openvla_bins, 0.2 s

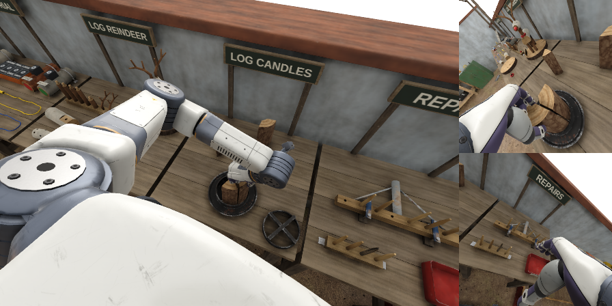R 464 290 372, 0 57 82, 57 -67 47, 96, tips 15 -12 123, 21 106 124, 4 106 125, -13 107 122, -28 104 102. L 44 90 708, 1 57 82, 78 51 -36, 25, tips 15 -19 124, 15 -73 125, 6 -45 63, -10 -43 56, -22 -42 51. Base. Head 35 55. Camera 1601, 0 -57 -82

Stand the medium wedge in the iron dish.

128 128 128 128 128 128 255 128 128 128 128 128 128 128 128 128 128 128 128 128 128 128 127 130 131 128 127 129 25 128 128 128 128 128 128 128 128 128 128 128 128 128 128 128 128 128 128 128 128
